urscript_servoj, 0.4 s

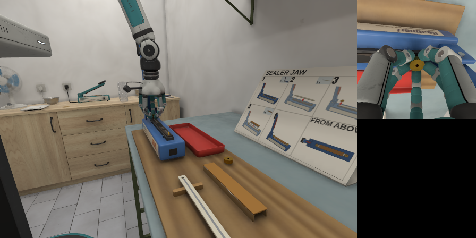R joints -9 53 107 20 21 -60, 533 104 102, -2 12 -99, 65 75 8, 22, tips 0 -18 146, 18 -6 147, 11 16 147, -12 16 146, -18 -6 147. Torso joints 868. Camera 473 -615 266, 22 94 -25, 97 -24 -4
servoj([-0.1496, 0.9172, 1.8696, 0.3544, 0.3742, -1.0403])
rq_move(219)
set_thumb([0.000, -0.018, 0.146])
set_index([0.018, -0.006, 0.147])
set_middle([0.011, 0.016, 0.147])
set_ring([-0.012, 0.016, 0.146])
set_little([-0.018, -0.006, 0.147])
set_torso([0.868])

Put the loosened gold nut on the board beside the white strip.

servoj([-0.1512, 0.9162, 1.8729, 0.3439, 0.3696, -1.4271])
rq_move(247)
set_thumb([0.000, -0.010, 0.141])
set_index([0.005, -0.002, 0.139])
set_middle([0.003, 0.004, 0.139])
set_ring([-0.004, 0.005, 0.138])
set_little([-0.005, -0.001, 0.139])
